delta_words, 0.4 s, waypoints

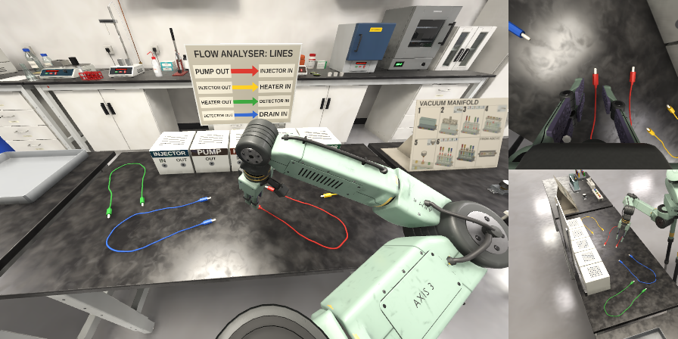R 5 399 356, -1 96 30, 56 -24 79, 30. Base. Head 14 39. Camera 1272, 0 63 78, 100 0 0

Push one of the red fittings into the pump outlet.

R right 15 down 61 away 19 tipnear 17 tipright 1 B500500500
